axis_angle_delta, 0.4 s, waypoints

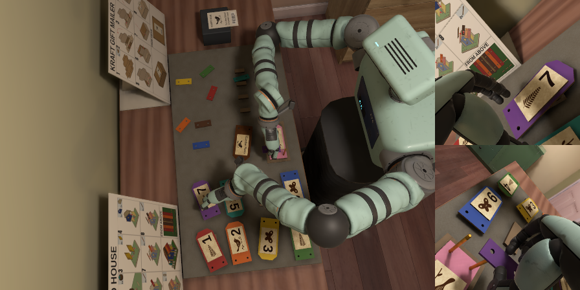R 393 25 84, 1 1 -100, 4 100 1, 11, tips 15 22 91, 15 54 92, 5 37 54. L 588 170 70, 1 1 -100, -97 -24 -1, 71, tips 12 3 104, 18 -80 105, 3 -81 105. Base. Camera 561 431 1248, 1 -36 -93, -99 11 -5

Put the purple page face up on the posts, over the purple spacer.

right position: -2.9 0.2 0.0; rotation: 0.07 0.13 0.99 2.2; gripper: 0.0; thumb: 0.0 0.2 -0.2; index: 0.0 -0.5 -0.1; middle: 0.0 0.0 0.0
left position: 4.2 -2.1 -2.2; rotation: -0.08 -0.31 0.95 2.6; gripper: 7.0; thumb: 0.0 0.0 0.0; index: 0.0 0.0 0.0; middle: 0.0 0.0 0.0
base: 0.0 0.0 0.0
